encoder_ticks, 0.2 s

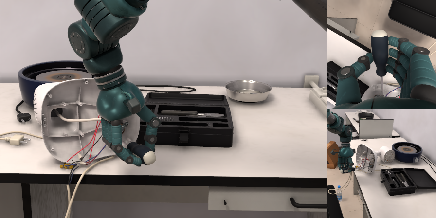R joints -58 47 87 22 62 -75, 385 444 90, 0 -34 -94, -42 85 -31, 24, tips 0 -24 145, 35 18 146, 12 19 146, -12 18 146, -35 16 146. Camera -571 403 510, 94 -1 -33, 0 -100 2
1386,2583,3035,2301,2749,1197,24,0,-24,145,35,18,146,12,19,146,-12,18,146,-35,16,146

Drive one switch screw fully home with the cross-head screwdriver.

1409,2567,3054,2231,2729,1236,9,0,4,133,35,6,142,12,5,140,-12,8,142,-35,7,143
